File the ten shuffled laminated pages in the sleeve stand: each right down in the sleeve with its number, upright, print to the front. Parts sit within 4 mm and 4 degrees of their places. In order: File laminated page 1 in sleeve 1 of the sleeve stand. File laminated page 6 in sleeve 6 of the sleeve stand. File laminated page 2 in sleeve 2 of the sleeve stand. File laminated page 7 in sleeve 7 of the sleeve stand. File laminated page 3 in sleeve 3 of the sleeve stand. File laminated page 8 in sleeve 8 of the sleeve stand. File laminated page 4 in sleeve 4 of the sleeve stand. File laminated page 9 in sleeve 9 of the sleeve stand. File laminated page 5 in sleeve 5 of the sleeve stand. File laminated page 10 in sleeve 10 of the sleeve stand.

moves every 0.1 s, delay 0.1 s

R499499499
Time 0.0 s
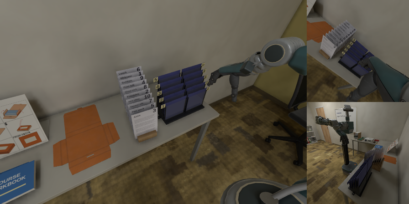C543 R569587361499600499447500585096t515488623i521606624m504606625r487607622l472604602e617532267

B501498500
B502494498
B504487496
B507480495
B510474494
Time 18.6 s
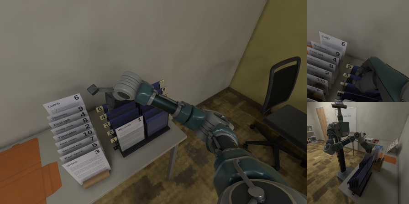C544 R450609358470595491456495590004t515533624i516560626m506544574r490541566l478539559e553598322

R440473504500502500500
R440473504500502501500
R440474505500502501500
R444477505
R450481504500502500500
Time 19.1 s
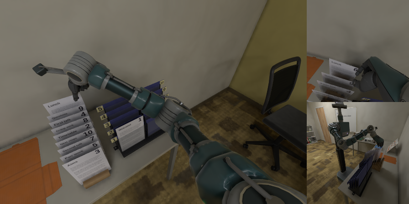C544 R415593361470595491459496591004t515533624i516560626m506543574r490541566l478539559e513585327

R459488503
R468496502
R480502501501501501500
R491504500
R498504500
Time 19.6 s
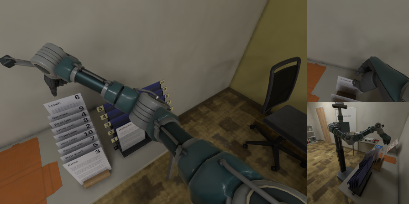C544 R400591362470595492461496592004t515533624i516560626m506543574r490541566l478539559e500578323

R500502499
hold
hold
R500510499
R501520500
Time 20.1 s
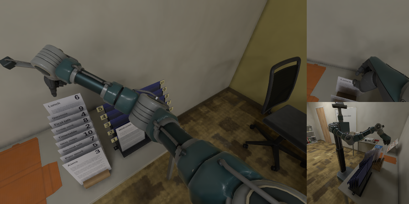C544 R400593363469595492461495592004t515533624i516560626m506543574r490541566l478539559e499580323

R501523500e505509499
R500519499
R500517498
R500514498
R500508498
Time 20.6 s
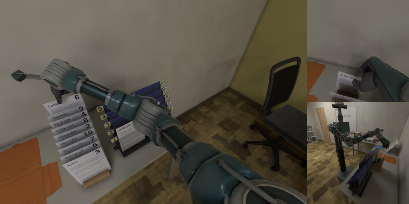C544 R400603363469595492461496592004t515533624i516560626m506543574r490541566l478539559e501584322

hold
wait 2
Rt500505500i500495500
hold
Rt500505500i501494500
Rt500505500i501494500
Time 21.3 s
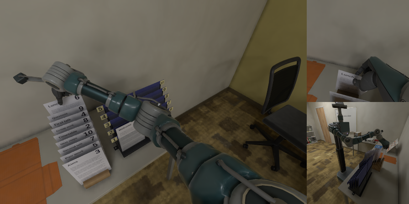C544 R400605363469595492461495592000t515537625i516556626m506543574r490541566l478539559e502585322

Rt500505500i501495500
Rt500501499i500497499
R500497498t501506498i501493498m500500499
R500493498t501510496i502489496m500500497r500500497l501500497
R499485498t501512496i502488496
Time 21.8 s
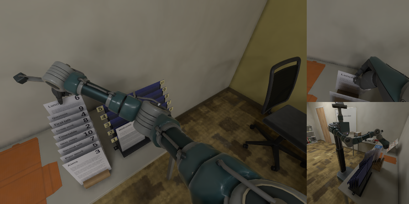C544 R400604363469595492461496592000t515540624i516553626m506543574r490541566l478539559e502585322

R499477498m500500497r500500497
R500467499t501512496m500500497r500500497l501500498
R500456499m500500497l501501498
R500449499i502489496m500500497r500500497l500500498
R501443499m500500497r500501497l500500498e490464504
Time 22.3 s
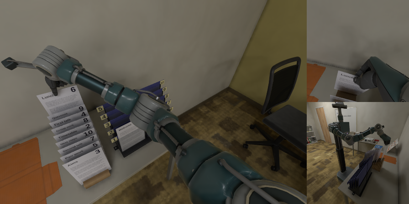C544 R400590363469595492461495592000t515541624i517551626m506543569r490540561l479540555e499577323

R504442500e493462504
R510443502499500500500m500500497r500501497l500501498
R517450504
R525459506500499500500
R533471508500499501500t502512496m500501498r500501499l500501499
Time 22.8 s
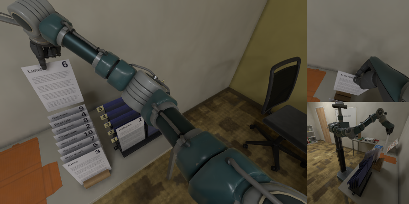C544 R404560365469595491461496592000t515541624i517551626m506543565r490541557l478540552e497559326

R541482509
R550492510499499501500
R557497510499498501500
R562499509499498501500e549514512
R565500507499498501500
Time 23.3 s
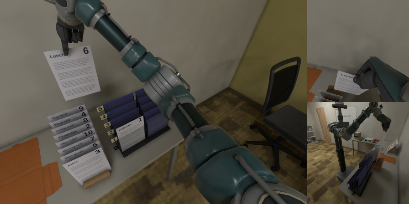C544 R428551371468594490459496591000t515541624i517552626m506544563r490542556l478541551e513561332

R566500506498498501500
R566500506498498501500
R565500507498498501500
R566501507499498501500
R565505506499498501500
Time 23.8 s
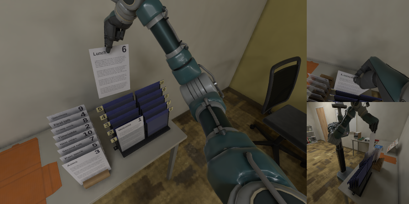C544 R464551376465593486457497590000t515541624i517552626m506544563r490542556l478541551e540569335

R563513506498498501500
R557525506498498501500
R550537505499498501500
R542544503
R534546503499499501500
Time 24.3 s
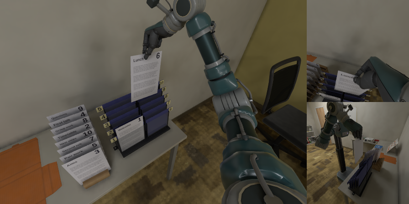C544 R498565381463592483453498588000t515541624i517552626m506544563r490542556l478541551e570581324

R525543502
R517536501
R509525499
R503515499
R500507499
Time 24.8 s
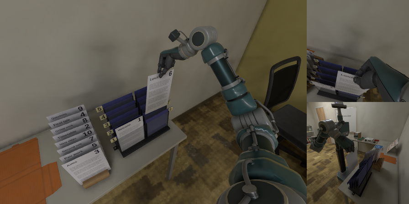C544 R509583382463591482453498588000t515541624i517552626m506544563r490542556l478541551e579588316

R499503498
hold
R500499498
hold
R500504498501500499500
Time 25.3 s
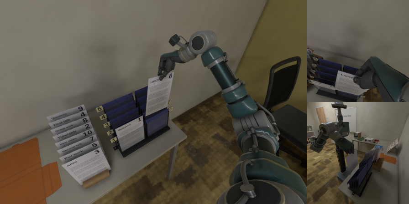C544 R509585382463591482453498588000t515541624i517552626m506544563r490542556l478541551e580589316

R500514497501502498500
R501520496501502498500
R501520497
R500516498503500501500
R499510499506500504500
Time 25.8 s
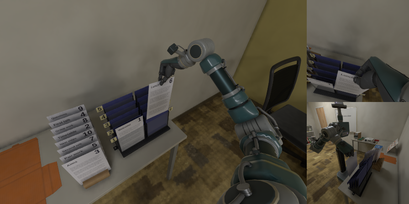C544 R510593382464592484454498589000t515541624i517552626m506544563r490542556l478541551e582591312

R500508499506500505500
R501510499504500503500
R503512501
R506513504
R504516502501501499500
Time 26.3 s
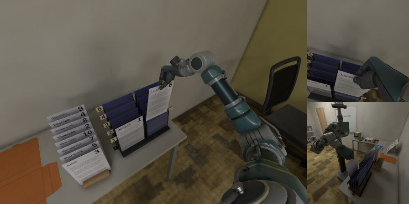C544 R510600383459591491455489588000t515541624i517552626m506544563r490542556l478541551e584597307

R495521496502502496500
R488527492502502494500
R486534492502501493500
R488540494501501494500
R492543495500501496500
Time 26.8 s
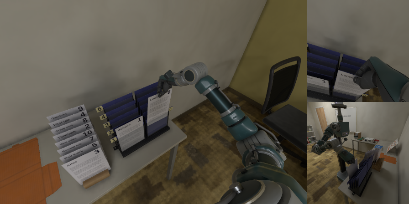C544 R507615382467594494456490589000t515541624i517552626m506544563r490542556l478541551e583603303

R496540496500500497500
R499532498
R500523498
R500514499
R500507499
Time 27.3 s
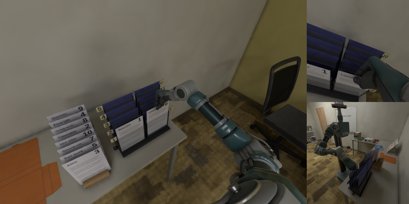C544 R506632381470595494456492589000t515541624i517552626m506544563r490542556l478541551e582607300

hold
R499499498
hold
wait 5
R499500499t502506498i501494498
R499501499t499500500i500499500
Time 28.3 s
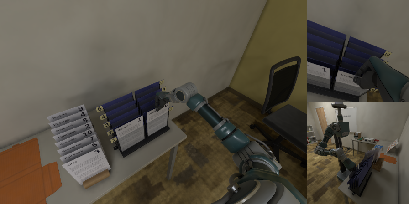C544 R506634381470595494456492589000t515541624i517552626m506544563r490542556l478541551e581608299

Rt500499500i500501500
R500500498t500498500i500501500
Ri500502500
Rt500497500i499503500
Rt500493500i499508500m500500503r500500503l500499501
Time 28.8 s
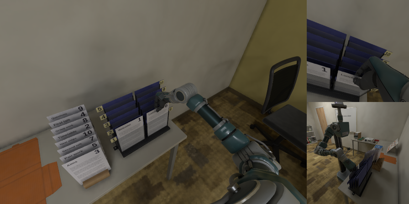C544 R506635381470595494456492589000t515538624i517554626m506544563r490542556l478541551e581608299

Rt500495500i499506500m500499504r500499504l501497503
Rm500499508r500497505l501498505
Rr500499505
Rr500499504l500500503
R499498499m500500502r500501503
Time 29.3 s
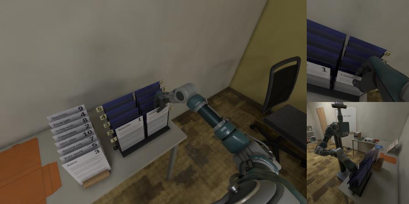C544 R506635381470595494456492589004t515533624i516560626m507543571r490540563l479539556e581608299

R499496498m500500502r500500502l500500502
R500489498m500500502r500500502
R500481498m500500502l500500502
R497468499
R493457498
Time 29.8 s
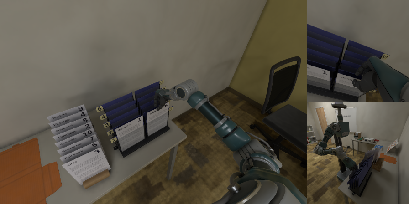C544 R505627381470595494456492589004t515533624i516560626m507543574r491540566l478539559e582606301

R480453496499501500500
R465457494
R452470492
R443485489500501500500
R439494486
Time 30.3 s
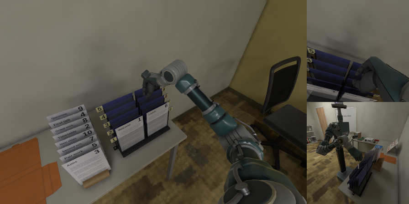C544 R489609378470595493457493590004t515533624i516560626m507543574r491540566l478539560e572602311

R439496483499501501500
R441496479
R443495476500501500500
R444495472500501500500
R445495469
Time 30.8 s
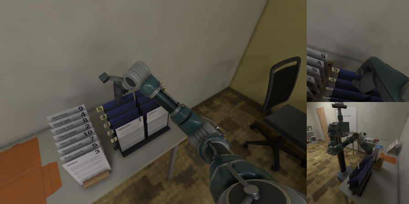C544 R457607368470595493459494591004t515533624i516560626m507543574r491540566l478539560e548605318

R448496466499501501500
R450496463
R453496461500501500500
R456496460500501500500
R463498463499501500500e468499493
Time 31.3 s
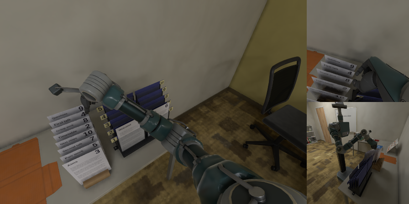C544 R430605349469595492460495592004t515533624i516560626m507543574r491540566l478539560e524607317

R469501468e477495497
R478505476e489493502
R485509483e497493504
R492509491500501501500e502494505
R497506496e504496505
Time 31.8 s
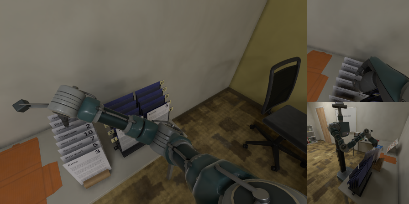C543 R417608335469595492462495592004t515533624i516560626m507543574r491540566l478539560e514604316

R499503498500500500500e503498503
hold
hold
hold
R500509498500499500500
R499518497
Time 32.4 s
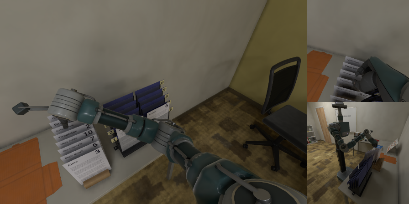C544 R417609335469595492462495592004t515533624i516560626m507543574r491540566l478539560e515603317

R499521497
R500518498
R500516498
R500513498
R500507498
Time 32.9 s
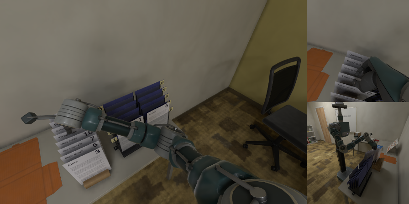C544 R416619335469595491461496592004t515533624i516560626m507543574r491540566l478539560e518608314

hold
hold
hold
Rt500505500i501493500
hold
Rt500505500i501492499
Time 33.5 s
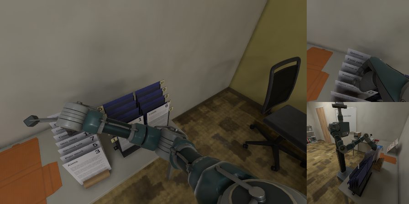C544 R417620335469595491461496592000t515535625i516557626m507543574r491540566l478539560e518609314

Rt500505500i501495499
R500498499t500505500
R500494499t500501499
R499486498t501505498i501494498m500500499r500500499l501500499
R499476498t501508497i501489496m500500497r500500497l501500497
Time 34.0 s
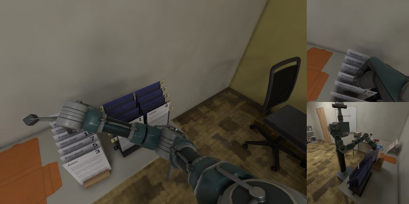C544 R417618335469595491461496592000t515539625i517553626m507543574r491540566l478539559e518608314

R499466498t501511496i501488495
R500457498m500500497r500500497l501500497e488478513
R500449498t501511496m500500497r499500497l501500497e489466520
R500443499m500500497e489460521
R503441501m500500497r500500497l500500498e488462517
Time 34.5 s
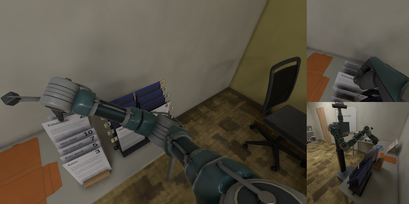C544 R417597335469595492461495592000t515540624i517551625m507543569r490540561l479539555e513598320

R508442503e490467513
R514449506500499500500i502489496m500500497r500501497l500501498e497472511
R521458509499499500500
R529470513499499501500m500500497
R535482517499499501500m500501498r500501498l500501499
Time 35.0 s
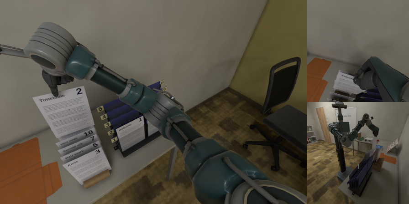C544 R424570339469595491460496592000t515540624i517551625m507543565r490541558l479540552e510581327

R541491519499498501500
R546497521499498502500
R550499523499498502500m500501499r499502499l500501499
R550500522498497502500
R546501520498497502500
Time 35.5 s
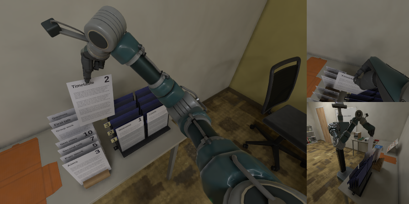C544 R448566351466593488457496590000t515540624i517551625m507545563r490542556l478541551e528583331

R540503518499498502500
R534507515499499501500
R527514511499499501500
R520519508
R514520505500499500500
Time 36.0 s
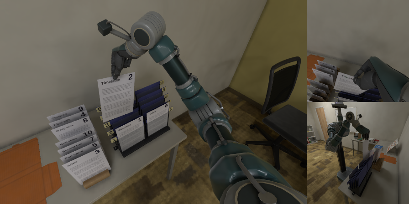C544 R467571360463592484454497589000t515540624i517551625m507545563r490543556l478542551e547588328

R508516503500499500500
R503510500
R500506499
hold
R500500498
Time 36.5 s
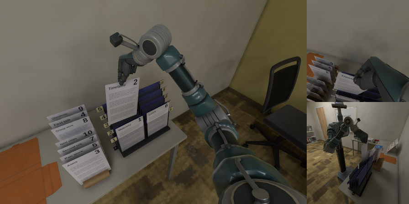C544 R470578362463592483453497588000t515540624i517551625m507545563r490543556l478542551e553593325

hold
hold
hold
R500504497500501497500
R500510496500501495500
